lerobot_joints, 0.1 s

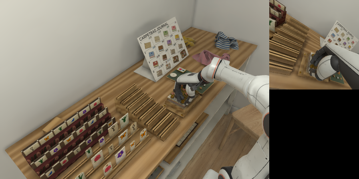R joints 46 -12 125 18 45 -61, 443 -270 886, -1 -1 -100, 97 -25 -1, 21, tips 21 45 177, 34 88 178, 9 88 178, -14 58 94, -30 56 84. Torso joints 326. Base. Camera 92 474 1634, 52 -56 -65, -75 -66 -3
{"j1.pos": 45.7, "j2.pos": -12.0, "j3.pos": 124.7, "j4.pos": 17.6, "j5.pos": 44.7, "j6.pos": -61.4, "grip.pos": 16, "thumb_x.pos": 21.4, "thumb_y.pos": 45.4, "thumb_z.pos": 176.8, "index_x.pos": 33.6, "index_y.pos": 87.9, "index_z.pos": 177.9, "middle_x.pos": 9.0, "middle_y.pos": 87.8, "middle_z.pos": 178.0, "ring_x.pos": -13.9, "ring_y.pos": 57.6, "ring_z.pos": 93.9, "little_x.pos": -29.9, "little_y.pos": 55.6, "little_z.pos": 84.4, "t1.pos": 325.7, "forward.pos": 0.0, "left.pos": 0.0, "turn_left.pos": 0.0}

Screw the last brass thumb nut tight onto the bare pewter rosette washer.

{"j1.pos": 49.1, "j2.pos": -8.2, "j3.pos": 121.1, "j4.pos": 23.0, "j5.pos": 54.5, "j6.pos": -83.2, "grip.pos": 16, "thumb_x.pos": 21.4, "thumb_y.pos": 44.7, "thumb_z.pos": 176.5, "index_x.pos": 33.7, "index_y.pos": 88.7, "index_z.pos": 177.9, "middle_x.pos": 9.0, "middle_y.pos": 87.7, "middle_z.pos": 177.9, "ring_x.pos": -13.9, "ring_y.pos": 57.5, "ring_z.pos": 93.4, "little_x.pos": -29.5, "little_y.pos": 55.6, "little_z.pos": 84.5, "t1.pos": 325.7, "forward.pos": 0.1, "left.pos": 0.0, "turn_left.pos": 0.0}
